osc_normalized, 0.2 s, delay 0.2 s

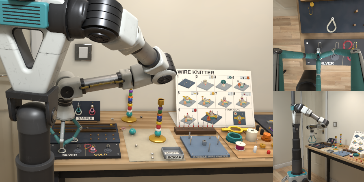R 263 -5 19, 1 5 -100, -27 -96 -5, 14, tips 0 -13 166, 13 6 167, -12 7 167. Base. Camera -911 -409 720, 94 9 -33, 12 -99 7

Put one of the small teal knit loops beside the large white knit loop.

[-0.002, -0.001, -0.006, -0.002, -0.006, -0.013, 1.00, 0.000, 0.000, 0.000, 0.000, 0.000, 0.000, 0.000, 0.000, 0.000, 0.000, 0.000, 0.000]
